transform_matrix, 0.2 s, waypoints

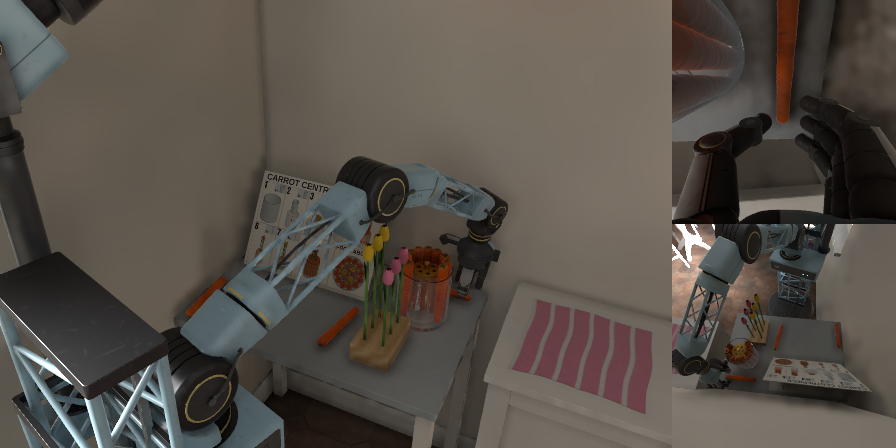R 955 -45 795, 7 11 -99, 96 28 10, 39, tips 0 -29 176, 30 28 178, 0 33 181, -30 28 178. Base. Camera -316 -678 1806, 64 57 -51, 68 -74 2
matrix: -0.284 0.956 0.069 0.955 0.955 0.275 0.109 -0.045 0.085 0.097 -0.992 0.795; gripper: 0.039; thumb: 0.000 -0.029 0.176; index: 0.030 0.028 0.178; middle: 0.000 0.033 0.181; ring: -0.030 0.028 0.178
base: 0.000 0.000 0.000

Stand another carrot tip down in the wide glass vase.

matrix: -0.284 0.956 0.069 0.956 0.955 0.275 0.109 -0.041 0.085 0.097 -0.992 0.778; index: 0.030 0.029 0.178; middle: 0.000 0.033 0.180; ring: -0.030 0.029 0.178
